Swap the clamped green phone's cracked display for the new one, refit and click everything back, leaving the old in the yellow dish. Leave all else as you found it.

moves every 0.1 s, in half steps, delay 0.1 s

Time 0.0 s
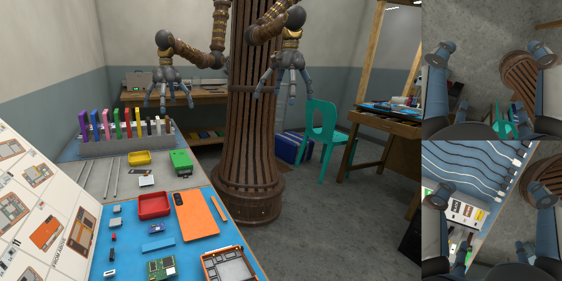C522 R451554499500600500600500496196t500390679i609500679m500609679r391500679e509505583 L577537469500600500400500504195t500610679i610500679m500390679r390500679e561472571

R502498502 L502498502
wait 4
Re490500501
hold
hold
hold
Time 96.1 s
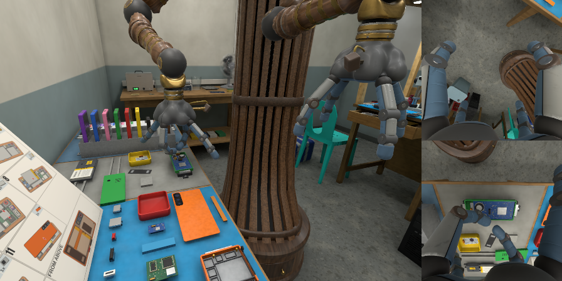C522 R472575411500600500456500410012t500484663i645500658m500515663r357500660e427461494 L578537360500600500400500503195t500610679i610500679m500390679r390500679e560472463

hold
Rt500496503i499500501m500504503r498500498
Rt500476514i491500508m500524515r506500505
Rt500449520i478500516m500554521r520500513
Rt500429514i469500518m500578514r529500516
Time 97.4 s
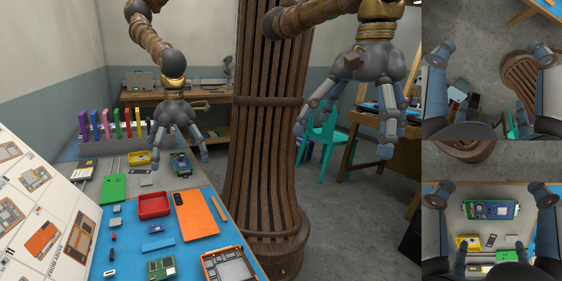C522 R472575411500600500456500410196t500390679i610500679m500609679r390500679e427461494 L578537360500600500400500503195t500610679i610500679m500390679r390500679e560472463

R453494492t500512500i488500500m500489500r512500500
R428496490t500507500i488500500m500489500r511500500
R411498486500500500500t500505500i488500500m500489500r511500500
R403498483t500504500i488500500m500489500r511500500e478468489
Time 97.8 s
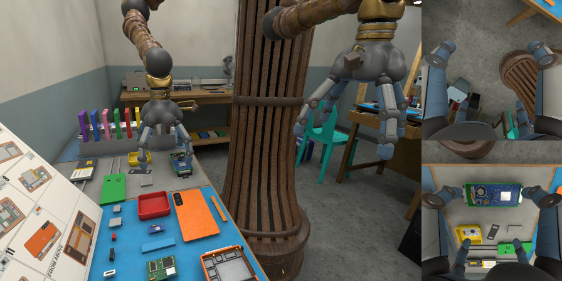C522 R460575409500600500456500410171t500405679i594500679m500595679r405500679e425458494 L578537360500600500400500503195t500610679i610500679m500390679r390500679e560472463

R403496481t500505500i488500500m500489500r511500500e480470485
R401496483t500507500i488500500m500489500r511500500e484474486
R401498483t500508500i488500500m500489500r511500500e488480485
R401498483t500509500i488500500m500489500r511500500e489482481
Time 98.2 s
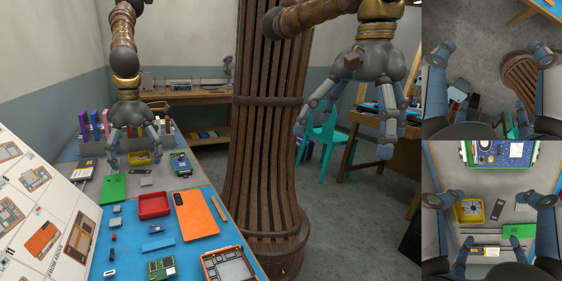C522 R438575404500600501456501410150t500412679i579500679m500582679r419500679e421451492 L578537360500600500400500503195t500610679i610500679m500390679r390500679e560472463

R401496483t500509500i488500500m500489500r511500500e491486479
R401496483t500509500i495500500m500488500r512500500e493488475
R403498485t500509500i495500500m500495500r505500500e494492471
R407500484t500509500i497500500m500495500r505500500
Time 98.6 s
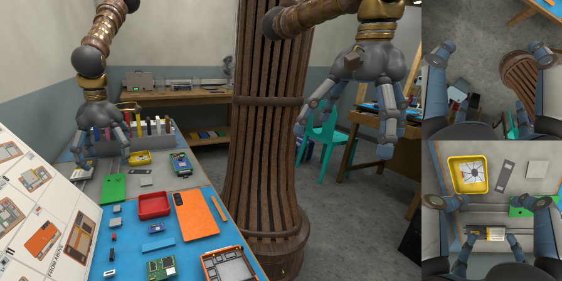C522 R416575400500600501456501410125t500424679i568500679m500568679r432500679e419448488 L578537360500600500400500503195t500610679i610500679m500390679r390500679e560472463

R421502487t500510500
R444502491t500501499i495500499m500494499r506500499
R469502496t500501500i499500500m500499500r501500500
Rt500501500i499500500m500499500r501500500
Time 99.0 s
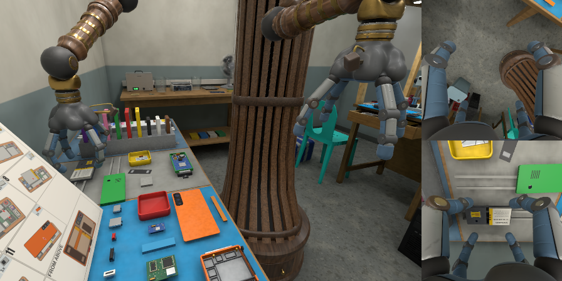C522 R400576397500600500456501410113t500432679i564500678m500564679r436500679e419447483 L578537360500600500400500503195t500610679i610500679m500390679r390500679e560472463

Rt500506500i495500500m500495500r505500500
Rt500502500i501500500m500501500r499500500
Rt500502500
Rm500503500
